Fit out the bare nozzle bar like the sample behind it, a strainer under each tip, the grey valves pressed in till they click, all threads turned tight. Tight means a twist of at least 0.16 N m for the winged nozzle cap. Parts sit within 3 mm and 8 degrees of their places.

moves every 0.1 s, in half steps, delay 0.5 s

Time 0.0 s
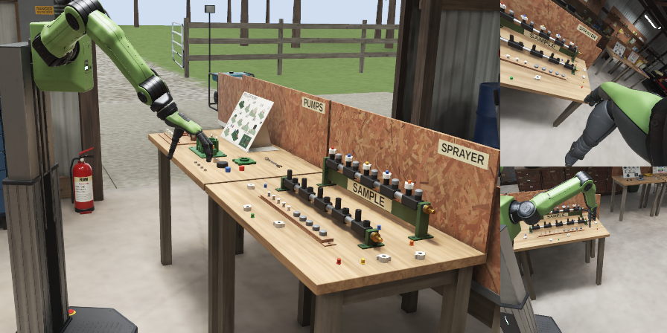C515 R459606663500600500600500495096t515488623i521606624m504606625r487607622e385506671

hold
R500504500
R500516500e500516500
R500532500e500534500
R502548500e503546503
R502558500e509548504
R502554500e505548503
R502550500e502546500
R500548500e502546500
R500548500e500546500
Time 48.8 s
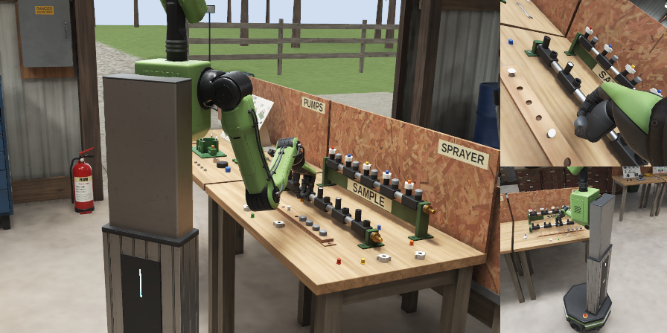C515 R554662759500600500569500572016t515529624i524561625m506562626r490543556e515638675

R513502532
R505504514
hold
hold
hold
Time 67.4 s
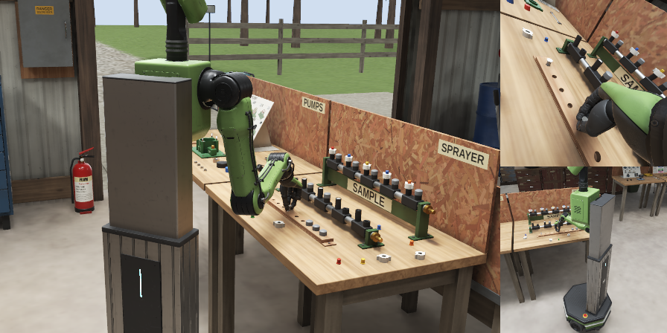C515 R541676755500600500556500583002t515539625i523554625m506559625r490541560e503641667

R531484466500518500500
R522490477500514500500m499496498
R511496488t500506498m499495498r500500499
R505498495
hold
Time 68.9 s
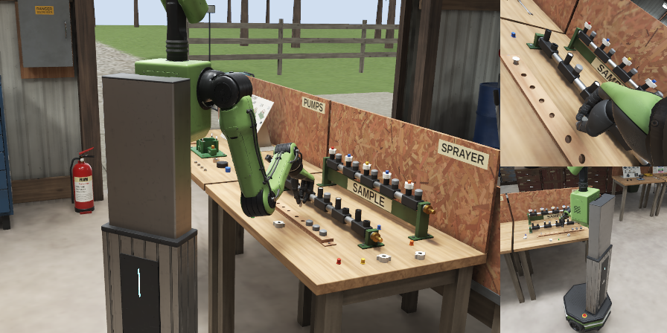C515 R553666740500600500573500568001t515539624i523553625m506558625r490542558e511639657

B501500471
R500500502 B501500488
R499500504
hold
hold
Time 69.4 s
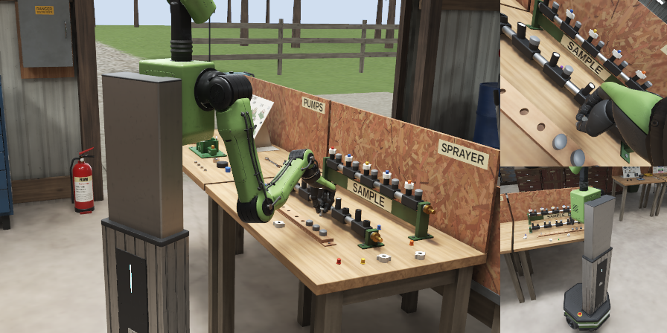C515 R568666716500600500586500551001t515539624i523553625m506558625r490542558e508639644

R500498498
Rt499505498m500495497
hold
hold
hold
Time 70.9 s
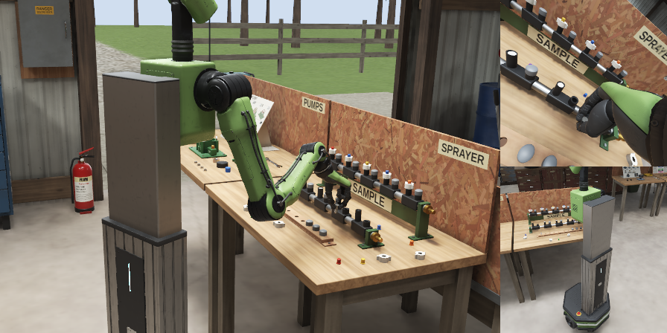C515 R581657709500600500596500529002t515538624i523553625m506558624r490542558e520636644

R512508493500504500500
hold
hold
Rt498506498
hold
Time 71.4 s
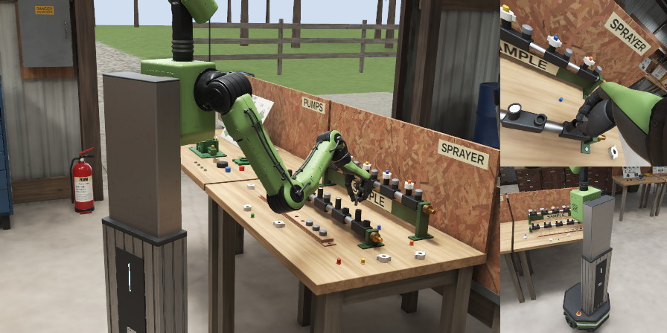C515 R594651705500600500600500508002t515538624i523553625m506558624r490542558e531631645

hold
R503506505500498500500t499504499i500501500m500497499
R506512508500496500500r500500501
R504514507
R501514502500498500500t500504499r500499501
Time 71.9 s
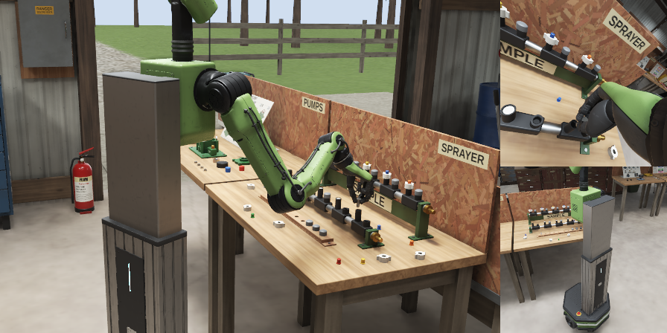C515 R595652704500600500600500507001t514538624i523552625m506558624r490542558e531630645

R498514500500498500500r500499501
R498514500
R500514502500496500500r500500501
R500514502
hold
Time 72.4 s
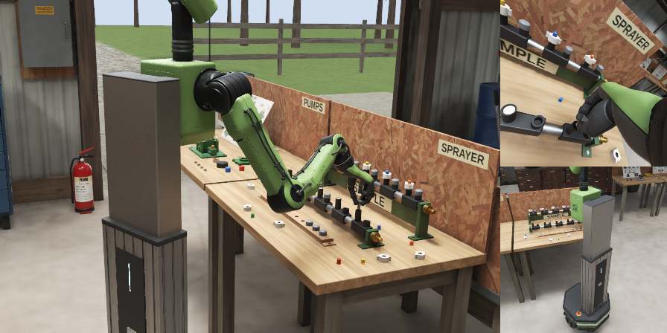C515 R596654705500600500600500509002t514538624i523553625m506558625r490542559e530631646

hold
hold
Rt500502499m500498499
Rt501500500m500499500
Rt500498500i500502500m500502500
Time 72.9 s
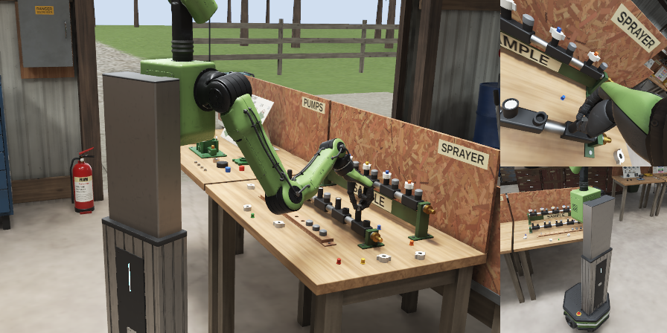C515 R595658705500600500599500511002t514538624i523554625m506558625r490542560e529631645

Rt500497500i500503500m500503500
Rt499496500i500505500m500504500
Rt500494500i500507500m500505500r500500502
Rm500502500r500499504
Rr500499504
Ri500502501r500499503
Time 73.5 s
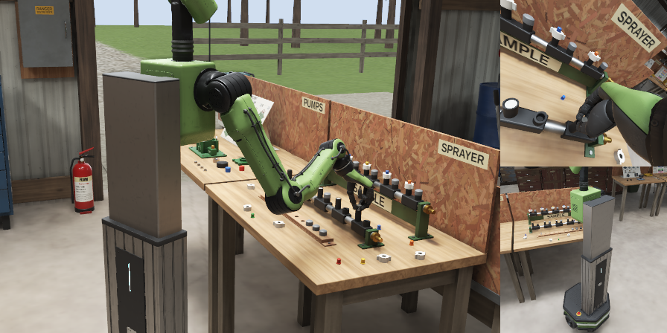C515 R595657705500600500599500511006t515536624i523555625m506560625r490542560e529631645

Rr500500502
hold
Rr500500501
hold
hold
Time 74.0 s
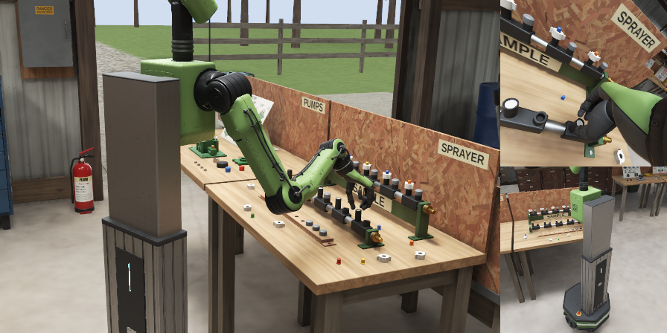C515 R595657705500600500599500511018t515530624i523563626m506563625r490540565e529631645

R503490503i500501500
R512480509500502500500
R531482524500500500500
R552496539500496500500
R568510551500492500500
R576522553500488498500
R567542547500488498500
R553560537500488498500
R533570524500488498500
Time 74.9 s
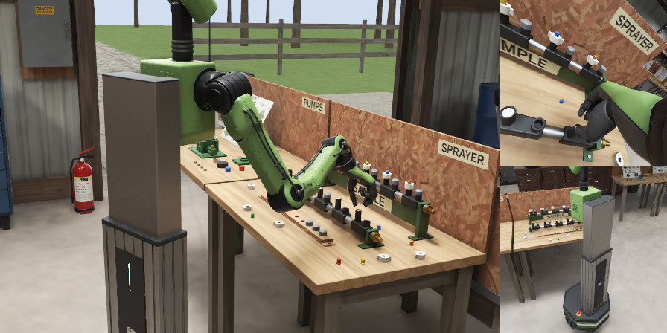C515 R600655709500600500599500512018t515530624i523564626m506563625r490540566e533629652

R518570511500490498500
R506554501
R500536498
R498518500500498500500
R498508500
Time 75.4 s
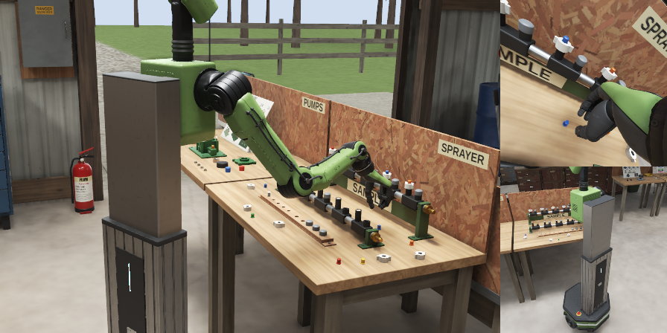C515 R616665721499600500598501522018t515530624i523564626m506563625r490540566e539624665

hold
hold
hold
R503504505500498500500
R504512509
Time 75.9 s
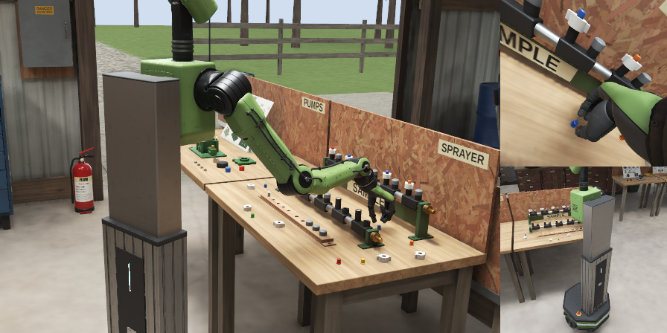C515 R617675722500600500597501526018t515530624i523564626m506563625r490540566e538625667

R502520509500496500500
R501524504
R502520500500498498500
R502512500
R500506500
R500502502500500500500
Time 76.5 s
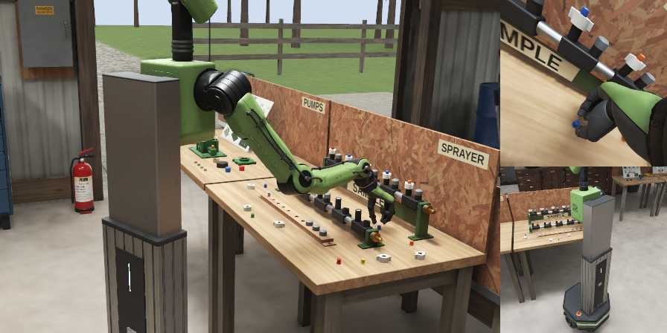C515 R618677723499600500596501527018t515530624i523564626m506563625r490540566e538624668

hold
R498500500t500505500i500494500m500496501
hold
Rt500505500i500493500m500495500
Rt500505500i500493500m500494500
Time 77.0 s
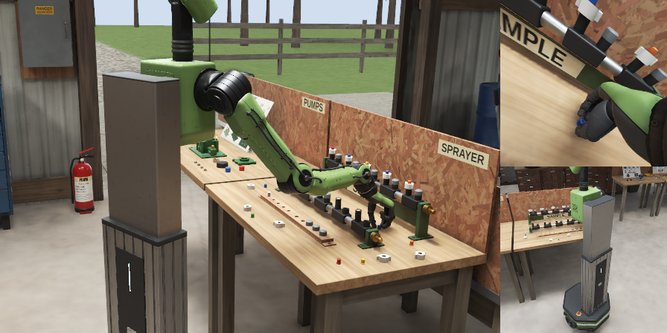C515 R618681723500600500596500529018t515530624i523564626m506563625r490540566e538624669

Rt500504500i500493500m500494500
Rt500501499i500497499m500499499
Rt501506498i499498498m500498498r500500499
Rr500500497
Rm500497499
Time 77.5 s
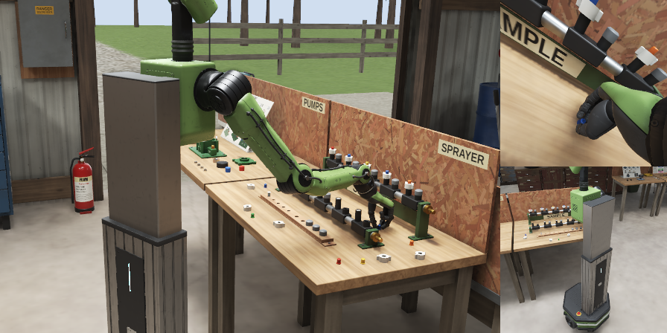C515 R618681723500600500596500529008t515535624i524557626m506559626r490540566e538624669

Rr500500497
Rt500504499r500501498
Rr500501498
hold
R500490500
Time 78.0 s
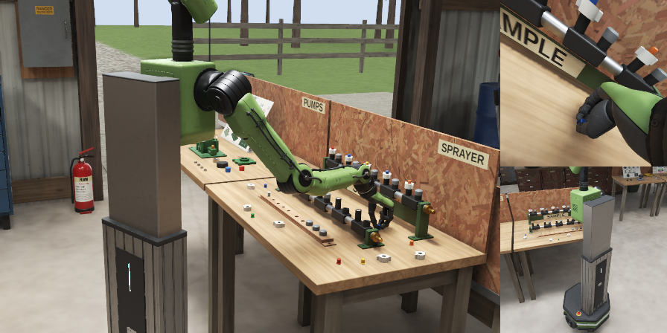C515 R618681723500600500596500529004t515537624i523554625m506558626r490540564e538624669

R500472500500502500500
R500446500500506500500
R500420500500508500500
R496406507
R486406517
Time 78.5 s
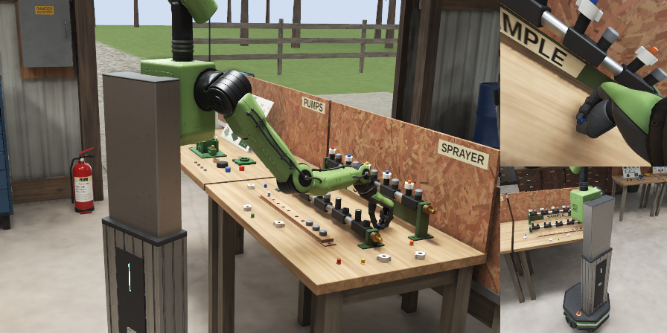C515 R618680723500600500596500529004t515537624i523555625m506558626r490541561e538624668

R471422536500492500500t500506498i500498500m500496498
R453442557500480502500r500500499
R442464570500472502500
R436482577500468500500t500504499
R433496581500466500500
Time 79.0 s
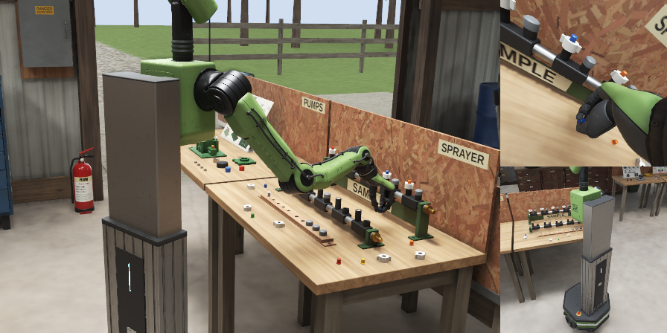C515 R617660724500600500597500525004t515537624i523555625m506558626r490541561e540623667

R431500582500464500500
R431500582500464500500
R430500584500466500500
R430498584500466500500
R430498584500466500500
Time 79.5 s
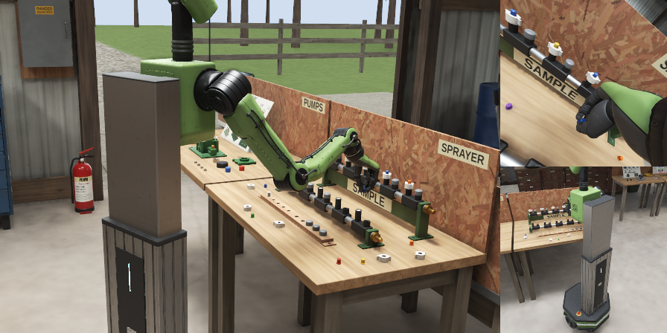C515 R603652741500600500588500547004t515537624i524554626m506557625r490541560e534625677

R428500583500466500500
R428500583500466500500
R428498585500468500500
R428500583500468500500
R432502578500472500500
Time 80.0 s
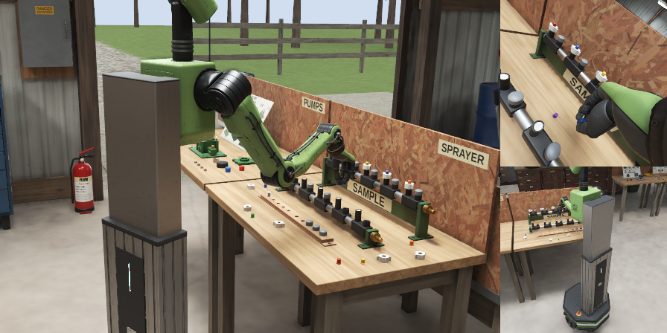C515 R585651763500600500569500573004t515537624i524554626m506557625r490541560e524624691

R439506572500476500500
R451508556502482500500
R467514535500488500500
R481514518500494500500
hold
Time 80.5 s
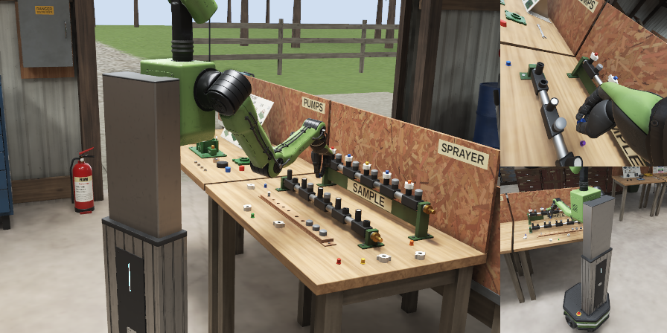C515 R567652784500600500545500589004t515537624i524554626m506557625r490541560e516619704

hold
hold
hold
hold
R494506507500498500500
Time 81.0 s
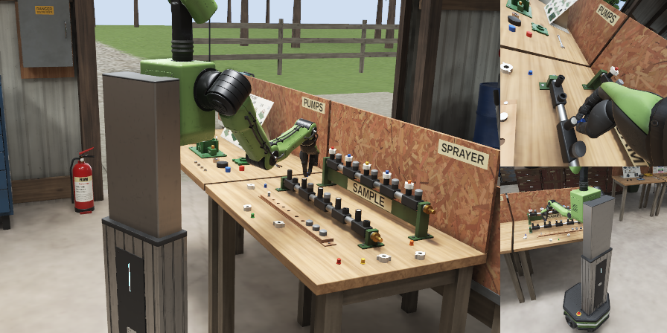C515 R560655793500600500535500594004t515537624i524554626m506557625r490541560e514615709

R488510514500496500500
R489512510
R495510505
R498508500
R500504500
hold
R500502500
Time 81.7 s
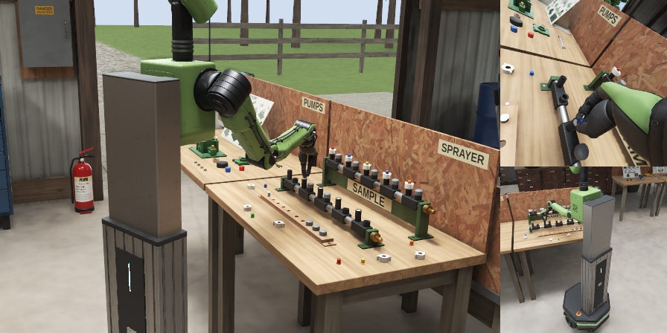C515 R558656795500600500534500594004t515537624i524554626m506557625r490541560e513615710

hold
hold
Rt500502499i500499499m500498499
Rt500501500i500499500m500499500
Rt500499500i500502500m500502500
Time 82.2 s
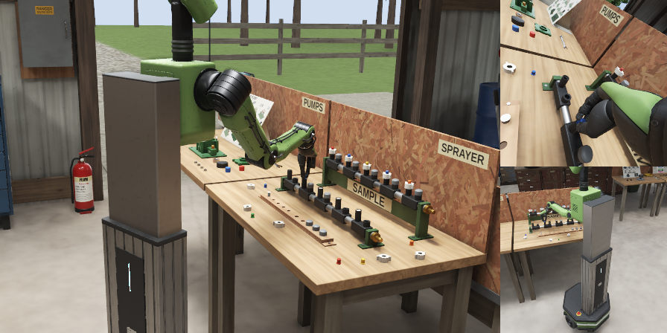C515 R558657795500600500534500594004t515537624i524554626m506557625r490541560e513615710

Rt500497500i500503500m500503500
Rt500496500i500505500m500505500
Rt500495500i500508500m500505500r500500502
Rt500497500i500506500m500502500r500499504
Rt500499500r500499505
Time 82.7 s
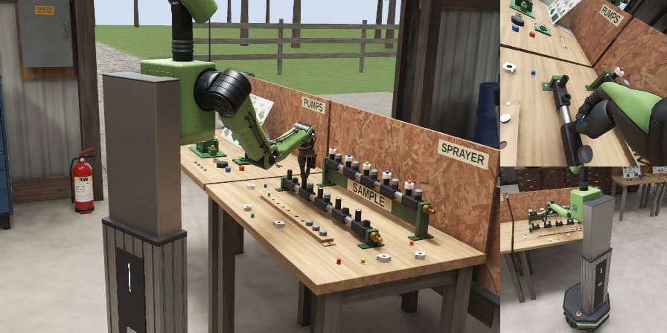C515 R558658795500600500534500594005t515536625i524555626m506558626r490541560e513615710

hold
Rr500500502
hold
Rr500500501
hold
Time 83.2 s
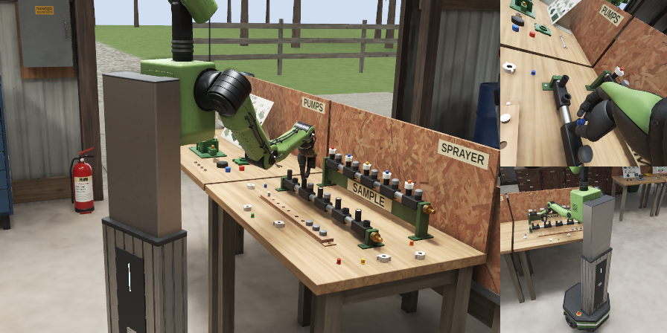C515 R558658795500600500534500594017t515531624i524563625m506563625r490540564e513615710

hold
R500482500t500499500i500501500m500502500
R503464497
R515458481500504500500m500501500
R530466460500510500500
R547480435500520500500
R559490418500528500500
R565500411500530500500
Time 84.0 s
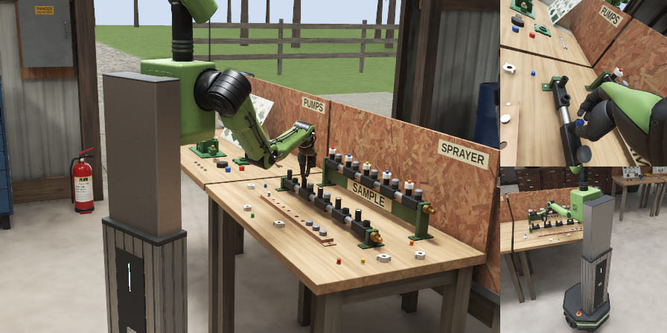C515 R558654795500600500534500594018t515530624i524564626m506564625r490540566e513615710

R567502411498532500500
R567504411498534501500
R567504411500536500500
R567504411500536500500
R565504411498536500500
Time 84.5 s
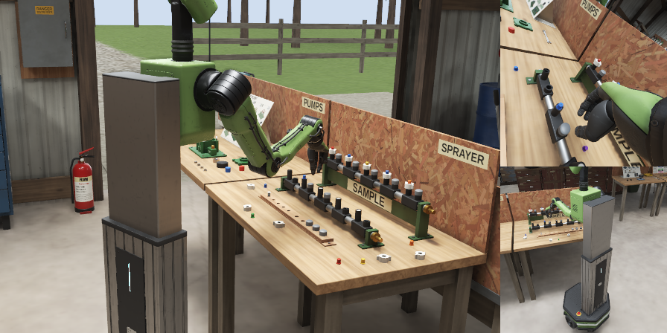C515 R570649778500600501551499586019t515530624i524564626m506564625r490540566e517621700

R564502413498536500500
R562504414500536500500
R561504416500536500500
R561504416498536500500
R561502418498534500500
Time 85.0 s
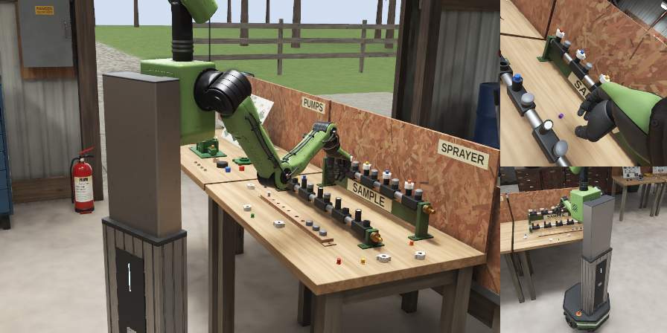C515 R587650755500600500575500566019t515530624i524564626m506564625r490540566e525626685

R561502420500536500500
R559504420500536500500
R559504420498536500500
R557504419498536500500
R559502420500536500500
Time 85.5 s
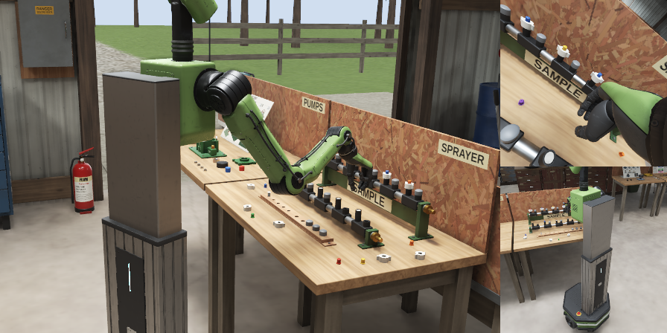C515 R603651733500600500592500538019t515530624i524564626m506564625r490540566e534626671

R559502420500536498500
R559502420500536498500
R560510416498534500500
R560520416498532500500
R550542428500524500500
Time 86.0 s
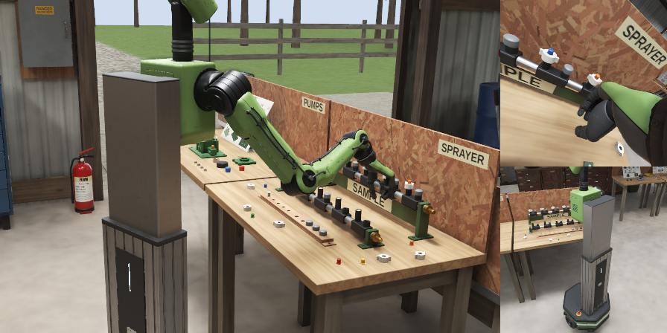C515 R618652712499600500600501506019t515530624i524564626m506564625r490540566e543622660

R538564445500512500500
R521578466500500500500
R508580483500490498500
R499564496500488498500
R498542500500492500500
